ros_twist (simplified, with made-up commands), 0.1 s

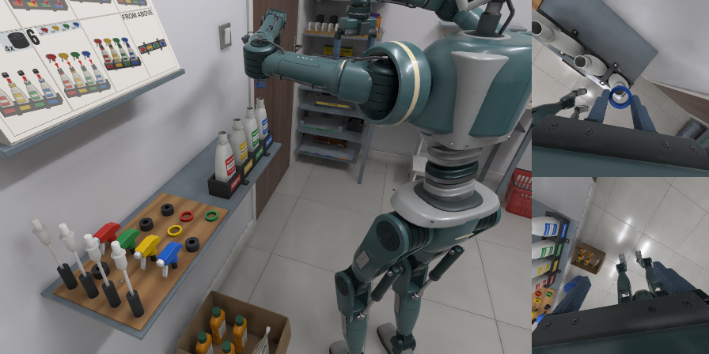R 411 69 355, 0 0 -100, 0 -100 0, 110. L 552 340 259, 4 22 -97, 96 -26 -2, 38. Base. Camera -511 702 611, 78 -28 -56, -33 -94 1

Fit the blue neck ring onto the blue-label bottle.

right_twist: {linear: {x: 0.000, y: 0.000, z: 0.000}, angular: {x: 0.00, y: 0.00, z: 0.00}}
right_gripper: {position: 0.110}
left_twist: {linear: {x: 0.001, y: 0.005, z: -0.101}, angular: {x: -0.13, y: 0.01, z: 0.00}}
left_gripper: {position: 0.029}
cmd_vel: {linear: {x: 0.000, y: 0.000}, angular: {z: 0.00}}
